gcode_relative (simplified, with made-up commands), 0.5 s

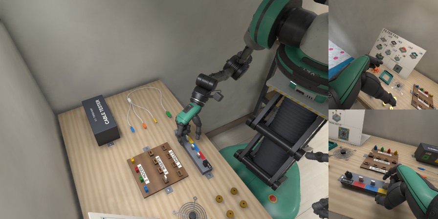R 466 -172 35, 15 43 -89, 96 -27 3, 30, tips 15 17 124, 15 83 124, 7 43 69, -10 41 63, -21 39 57. L 471 193 284, 45 -66 -60, -81 -59 4, 96, tips 15 12 123, 21 -106 124, 4 -106 125, -13 -107 122, -28 -104 102. Base. Camera 847 171 737, -42 -55 -73, -78 63 -2

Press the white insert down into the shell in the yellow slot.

T1 G91 G1 X0.5 Y6.9 Z2.0 A-12.8 B5.1 C3.6 S41.4
T1 M100 (thumb) 0.4 -2.6 0.5
T1 M100 (index) 0.1 -2.0 0.9
T1 M100 (middle) -1.0 -0.1 3.5
T1 M100 (ring) 0.1 0.2 1.1
T1 M100 (little) -0.3 0.1 1.2
